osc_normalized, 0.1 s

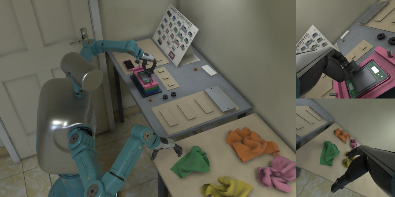R 474 -370 194, 0 0 -100, 100 0 0, 96, tips 15 -12 123, 21 106 124, 4 106 125. L 576 383 98, 2 1 -100, -98 -20 -2, 28, tips 15 -26 124, 21 -68 125, 4 -71 125. Base. Camera 229 -1176 1318, 15 72 -68, 97 -23 -2

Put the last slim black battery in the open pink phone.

[0.000, 0.000, 0.000, 0.000, 0.000, 0.000, -1.00, 0.000, 0.000, 0.000, 0.000, 0.000, 0.000, 0.000, 0.000, 0.000, -0.066, -0.046, -0.006, -0.013, 0.001, -0.009, 0.72, 0.000, 0.000, 0.000, 0.000, 0.000, 0.000, 0.000, 0.000, 0.000, 0.000, 0.000, 0.000]
